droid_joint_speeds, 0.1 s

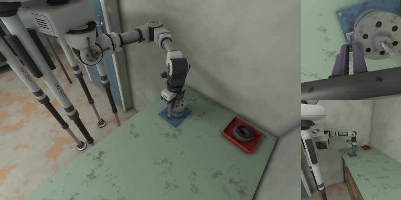R joints -65 91 87 121 88 91 145, 656 30 107, 1 0 -100, 37 93 1, 9. Torso joints 629. Base. Camera 751 -406 624, -29 61 -74, 90 44 1

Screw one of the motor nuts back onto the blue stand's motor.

[0.00, 0.00, 0.00, 0.00, 0.00, 0.00, 0.00, 0.78, 0.000, 0.000, 0.000, 0.00]
